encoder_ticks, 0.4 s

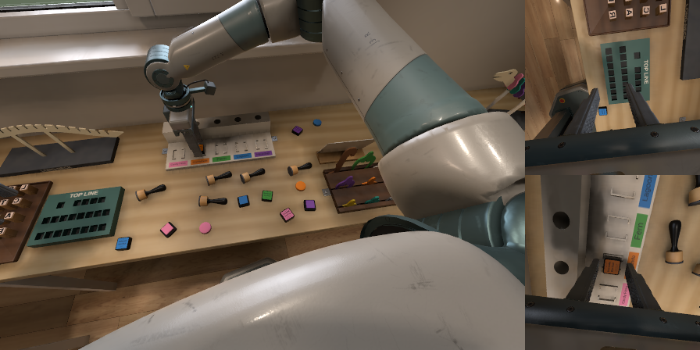R joints 100 10 -111 93 -81 71 1, 588 24 43, 0 -1 -100, -98 21 0, 50. L joints 112 75 -99 126 -78 96 -48, 442 401 186, 0 -1 -100, 98 -17 0, 50. Torso joints 597. Base. Camera 120 -22 548, 49 -19 -85, -35 -94 0
3183,2161,782,3102,1126,2850,2064,50,3324,2896,921,3485,1161,3142,1502,50,597,0,0,2048

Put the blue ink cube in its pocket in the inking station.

3248,2222,779,3322,1108,2830,2192,50,3324,2896,921,3485,1161,3142,1502,50,597,0,0,2048
